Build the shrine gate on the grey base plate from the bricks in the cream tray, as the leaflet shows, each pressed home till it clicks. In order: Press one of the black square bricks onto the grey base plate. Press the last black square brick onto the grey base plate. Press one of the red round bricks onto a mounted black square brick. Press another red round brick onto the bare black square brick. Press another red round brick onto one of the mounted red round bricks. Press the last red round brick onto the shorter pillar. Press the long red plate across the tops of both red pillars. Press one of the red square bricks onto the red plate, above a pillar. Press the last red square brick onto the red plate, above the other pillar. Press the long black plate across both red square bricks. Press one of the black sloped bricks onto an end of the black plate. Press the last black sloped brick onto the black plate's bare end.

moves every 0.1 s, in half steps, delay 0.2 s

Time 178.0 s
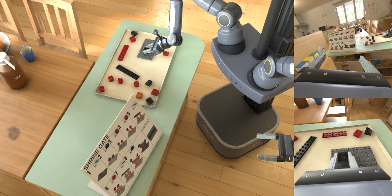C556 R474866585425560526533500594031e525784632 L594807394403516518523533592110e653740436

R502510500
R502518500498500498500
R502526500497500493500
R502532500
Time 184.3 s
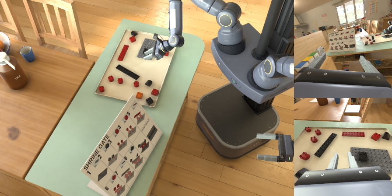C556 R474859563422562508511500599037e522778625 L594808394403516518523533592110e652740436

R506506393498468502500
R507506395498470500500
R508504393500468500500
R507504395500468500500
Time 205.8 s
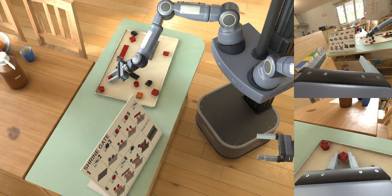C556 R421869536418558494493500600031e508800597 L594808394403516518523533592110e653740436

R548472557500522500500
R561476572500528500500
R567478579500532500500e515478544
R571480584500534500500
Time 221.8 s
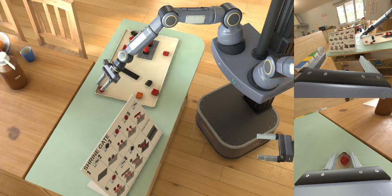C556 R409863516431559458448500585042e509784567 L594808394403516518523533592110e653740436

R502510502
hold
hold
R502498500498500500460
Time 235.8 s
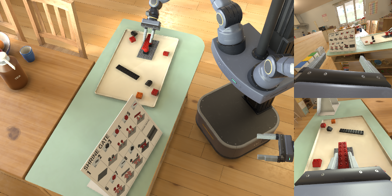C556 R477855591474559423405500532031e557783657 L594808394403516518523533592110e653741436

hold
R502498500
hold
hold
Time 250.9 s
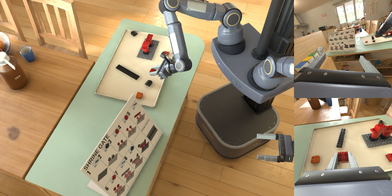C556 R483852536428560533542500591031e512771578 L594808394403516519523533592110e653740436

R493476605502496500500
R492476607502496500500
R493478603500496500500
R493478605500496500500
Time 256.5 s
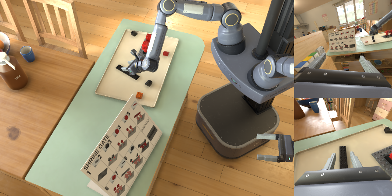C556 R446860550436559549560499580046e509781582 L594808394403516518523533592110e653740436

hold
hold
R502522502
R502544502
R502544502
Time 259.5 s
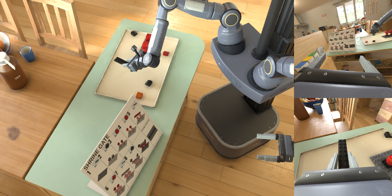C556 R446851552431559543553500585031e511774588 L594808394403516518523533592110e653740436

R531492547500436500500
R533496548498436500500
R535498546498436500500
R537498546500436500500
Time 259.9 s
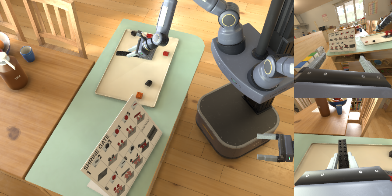C556 R451843560420558514517500598031e524758610 L594808394403516518523533592110e653740436

R539498547500434500500
R540498545498434500500
R539498547498438500500
R541498551500436500500
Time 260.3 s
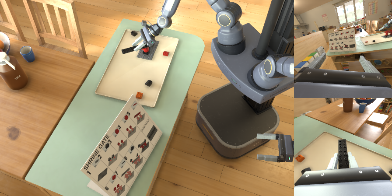C556 R459843570423559476471500596031e540754630 L594808394403516519523533592110e653741436

R540496553500436500500
R542496554498438502500
R539500547498444502500
R536504542498450500500
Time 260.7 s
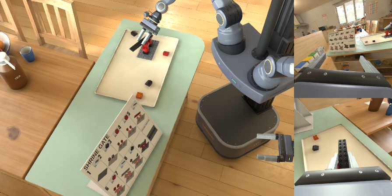C556 R469843581446560441426500567031e557768652 L594808394403516519523533592110e653741436

R527514528500464500500
R517520518500478500500
R511516508500488498500
hold
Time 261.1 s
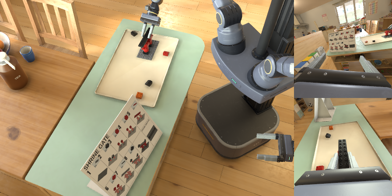C556 R476844590469559425407499538031e562780659 L594808394403516518523533592110e652740436

hold
hold
hold
R500498498
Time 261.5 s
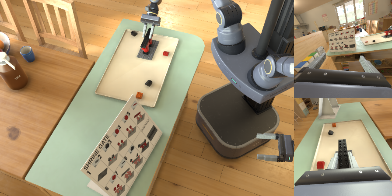C556 R477846591474559424406500533031e562782659 L594808394403516518523533592110e652740436

hold
R500498498
hold
hold
hold
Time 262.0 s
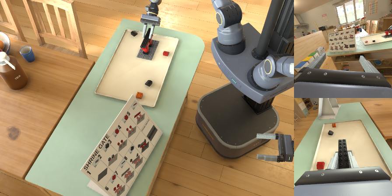C556 R477846591474559424406500533031e561782659 L594808394403516518523533592110e653740436

R502504500
R502508500
R502506500
R502504500
R502508500
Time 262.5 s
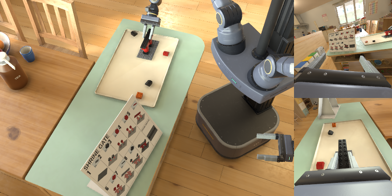C556 R477847590474559424406500533031e561783659 L594808394403516518523533592110e653740436

R502514500502498500500
R502522500504498499500
R502526500507500497500
R502526500505500497500
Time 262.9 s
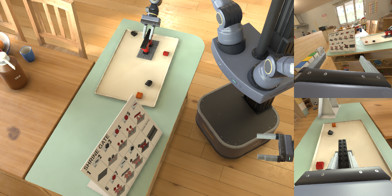C556 R477847590473559424406500533031e561783659 L594808394403516518523533592110e652740436

hold
hold
hold
R502510500500500498500
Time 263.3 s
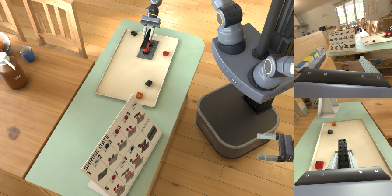C556 R477848590473559424406499533031e561783659 L594808394403516518523533592110e652741436

R502502500498500500515
R502500500
hold
hold
hold
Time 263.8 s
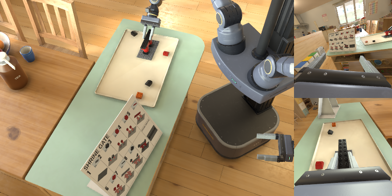C556 R477848590473558423406500533031e561784659 L594808394403516518523533592110e653741436

hold
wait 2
R499480504
R496464509500504500500
R481464531500512500500
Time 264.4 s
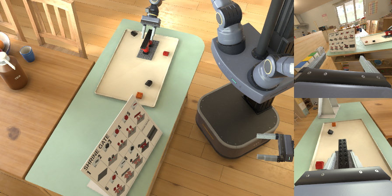C556 R477849590473559424406500533046e561784659 L594808394403516518523533592110e652740436

R464474554498520500500
R450484575498528502500e511500504
R446494585500534502500e511508506
R445504589500534502500
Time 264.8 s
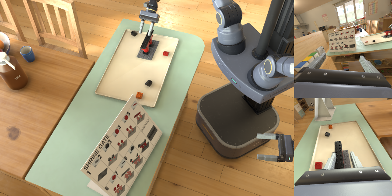C556 R473842597468559426409500540046e563779659 L594808394403516518523533592110e652740436

R445514587500534502500
R451534578498530500500
R458552567498526500500
R472566545500518500500
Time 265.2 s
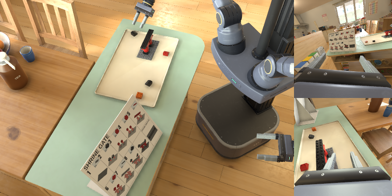C556 R463842613452558434419500559046e564781660 L594808394403516518523533592110e653740436

R487568524502510500500e493552505
R496558509
R499542504500502502500
R502522500
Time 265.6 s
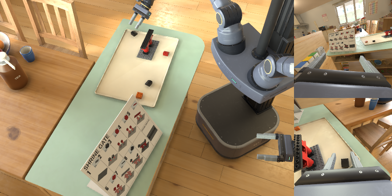C556 R455856625442558443430501571046e561791660 L594808394403516518523533592110e652741436

hold
hold
hold
hold
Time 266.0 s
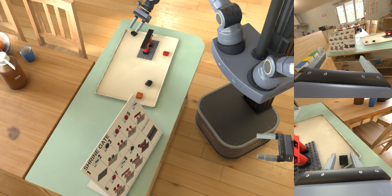C556 R454862626441557443431500572046e560796661 L594807394403516518523533592110e652741436

R500514500
R500530500
R502530500
R502520500
hold
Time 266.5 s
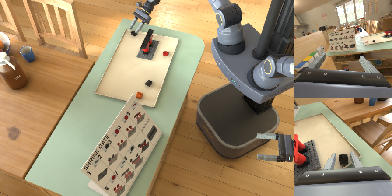C556 R454865626441557443431500572046e560798661 L594808394403516518523533592110e652741436

R502502498
hold
R502500500500500500460
R500498500500500500460
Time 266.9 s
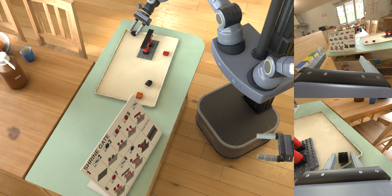C556 R454868625441557443431500572046e560800661 L594808394403516518523533592110e652741436

R500498500500500500460
hold
hold
R502498500500500500468
hold
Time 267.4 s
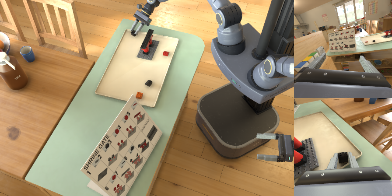C556 R454868626441557443431500572031e559800661 L594808394403516518523533592110e652741436

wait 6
R502480500
R502458498
R503434496
R504420491500496500500e511444498
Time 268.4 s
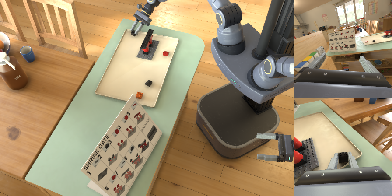C556 R454867626441557443431500572031e560799661 L594808394403516518523533592110e652741436

R510410473500492500500e511442496
R518412455500488500500
R527432428500480500500
R532454413500476500500
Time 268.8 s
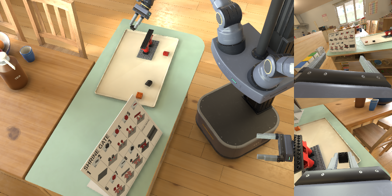C556 R455851623442557442429500570031e561788660 L594807394403516518523533592110e652740436

R535472401498474500500e491482492
R537484397498472500500
R538492395498470500500
R537494399500472500500
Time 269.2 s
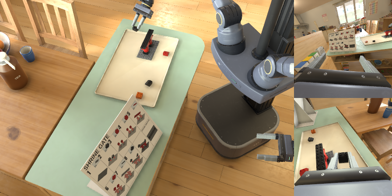C556 R461840605452558434419500558031e561779658 L594808394403516518523533592110e653741436

R536496405500474500500e474500488
R531500421500478500500
R523510446500484500500
R515516468500490502500
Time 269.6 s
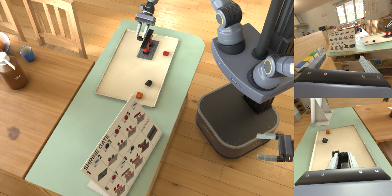C556 R469839584467558425409500541031e556777655 L594808394403516518523533592110e652740436

R507512487
R503504496
hold
hold
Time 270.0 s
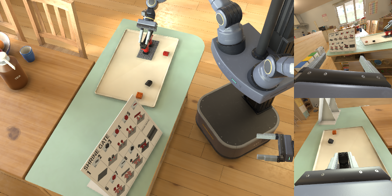C556 R472842576473557422406500533031e553780654 L594808394403516518523533592110e653740436

hold
hold
hold
R502498502
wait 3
R502504500
R502508500
R500506500
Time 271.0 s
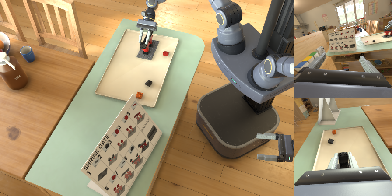C556 R472842576473557423406500533031e553780655 L594808394403516518523533592110e653740436

R500504500
R502506500500500498500
R502512500502500498500
R502516500
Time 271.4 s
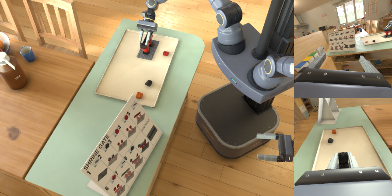C556 R472843576473557422406500533031e553780655 L594808394403516518523533592110e653740436

R502520502504500499500
R502516502
hold
hold
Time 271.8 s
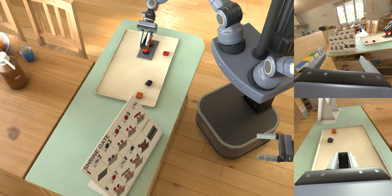C556 R472844576473558423406500533031e552781654 L594808394403516518523533592110e652740436

R502508502500500498500
R502502500498500500515
R502500500
hold
